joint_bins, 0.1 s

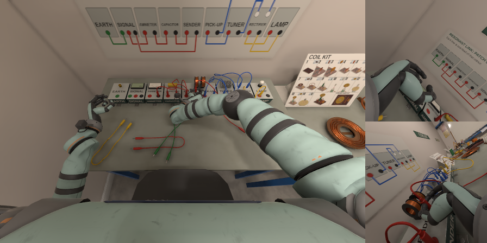R joints 80 5 -116 58 66 -126 -94, 599 -71 87, 99 0 -10, 0 -100 1, 0, tips 15 30 89, 16 47 91, 5 38 53. L joints -15 24 4 131 15 -23 112, 434 292 199, 76 -65 0, -65 -76 0, 11, tips 15 -23 90, 14 -57 91, 5 -37 62. Torso joints 285. Base. Head 0 55. Camera 106 2 576, 50 0 -87, 0 -100 0

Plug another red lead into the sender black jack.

128 128 128 128 128 128 128 1 128 128 128 128 128 128 128 128 128 128 128 128 128 128 128 128 36 128 128 128 128 128 128 128 128 128 128 128 128 128 128 128
